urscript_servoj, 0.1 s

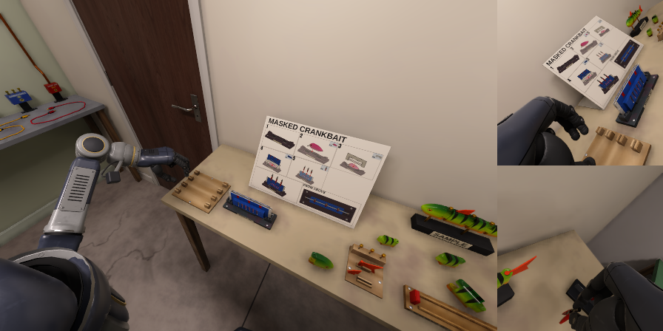R joints 77 83 -81 68 46 -84 72, 457 -641 147, 0 3 -100, 13 -99 -3, 0, tips 15 39 123, 16 56 125, 7 45 63, -10 43 56, -22 42 51. L joints 77 54 -53 83 96 -86 -56, 483 360 163, 21 -26 -94, -61 72 -34, 30, tips 15 -24 124, 24 -69 125, 6 -70 125, -10 -40 66, -21 -39 60. Torso joints 586. Base. Camera 114 21 614, 71 19 -67, 26 -97 0
servoj([1.3427, 1.4434, -1.4132, 1.1886, 0.8045, -1.4744, 1.2648]) # right
rq_move(255) # right
set_thumb([0.015, 0.039, 0.123]) # right
set_index([0.016, 0.056, 0.125]) # right
set_middle([0.007, 0.045, 0.063]) # right
set_ring([-0.010, 0.043, 0.056]) # right
set_little([-0.022, 0.042, 0.051]) # right
servoj([1.3412, 0.9506, -0.9231, 1.4495, 1.6697, -1.4933, -0.9845]) # left
rq_move(175) # left
set_thumb([0.015, -0.024, 0.124]) # left
set_index([0.024, -0.069, 0.125]) # left
set_middle([0.006, -0.070, 0.125]) # left
set_ring([-0.010, -0.040, 0.066]) # left
set_little([-0.021, -0.039, 0.060]) # left
set_torso([0.586])
set_base([0.000, 0.000, 0.0000])

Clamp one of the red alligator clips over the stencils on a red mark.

servoj([1.3226, 1.4243, -1.4075, 1.3192, 0.8048, -1.5381, 1.3049]) # right
set_thumb([0.019, 0.060, 0.114]) # right
set_index([0.020, 0.034, 0.115]) # right
set_middle([0.007, 0.044, 0.063]) # right
set_little([-0.022, 0.042, 0.050]) # right
servoj([1.3418, 0.9489, -0.9237, 1.4492, 1.6690, -1.4928, -0.9863]) # left
set_little([-0.021, -0.039, 0.059]) # left
set_torso([0.587])
